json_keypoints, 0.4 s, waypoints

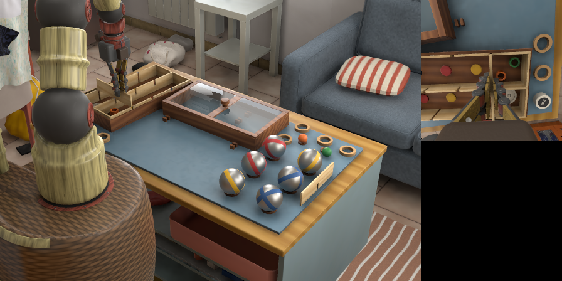R 566 359 99, 0 -1 -100, -99 15 0, 3. Base. Camera -704 -911 1045, 68 49 -54, 58 -82 0
{"arm": {"points": [565.6, 360.4, 218.7, 577.4, 357.6, 98.7, 554.2, 361.0, 98.6]}, "base": [0.0, 0.0, 0.000]}

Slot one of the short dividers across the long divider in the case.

{"arm": {"points": [564.7, 360.5, 208.0, 574.8, 357.9, 88.1, 554.9, 360.6, 88.0]}}
